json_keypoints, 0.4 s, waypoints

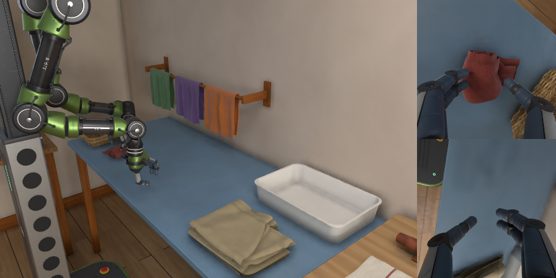R 283 -243 122, 48 20 -85, 78 34 52, 34, tips 0 -26 146, 12 25 146, -12 25 146. L 367 292 63, -5 18 -98, -32 93 19, 62, tips 0 40 146, 12 -39 147, -12 -39 147. Base. Camera -291 -1441 811, 54 75 -38, 80 -59 -3
{"right": {"points": [225.1, -266.9, 224.3, 261.6, -252.3, 107.8, 303.7, -234.1, 135.6], "thumb": [0.0, -25.8, 145.8], "index": [11.5, 24.7, 146.5], "middle": [-11.5, 25.1, 146.4]}, "left": {"points": [373.5, 270.3, 181.0, 354.0, 330.1, 71.0, 380.5, 254.2, 55.5], "thumb": [0.0, 40.1, 145.7], "index": [11.5, -38.8, 146.6], "middle": [-11.5, -38.8, 146.7]}, "base": [0.0, 0.0, 0.000]}

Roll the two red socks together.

{"right": {"points": [225.3, -267.1, 224.1, 261.7, -252.5, 107.5, 304.2, -234.2, 135.6], "thumb": [0.0, -25.9, 146.1], "index": [11.5, 24.9, 146.5], "middle": [-11.5, 24.9, 146.4]}, "left": {"points": [383.0, 247.0, 170.5, 358.3, 322.6, 71.6, 382.0, 248.9, 43.7], "thumb": [0.0, 40.0, 145.7], "index": [11.5, -39.3, 146.6], "middle": [-11.5, -38.9, 146.7]}, "base": [-0.1, -0.1, 0.000]}
